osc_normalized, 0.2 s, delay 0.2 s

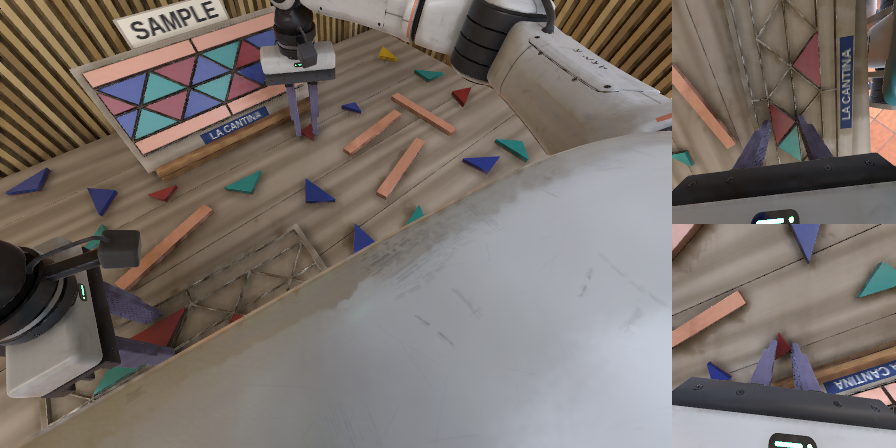R 591 -236 870, 0 0 -100, 37 93 0, 27. L 303 147 887, 0 0 -100, -100 -5 0, 51. Base. Camera 128 -35 1270, 44 -27 -86, -52 -86 0

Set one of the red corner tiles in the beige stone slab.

[-0.010, 0.003, 0.034, -0.001, 0.001, -0.006, 0.74, 0.008, -0.001, 0.024, 0.001, 0.000, -0.006, 0.26, 0.000, 0.000, 0.000]
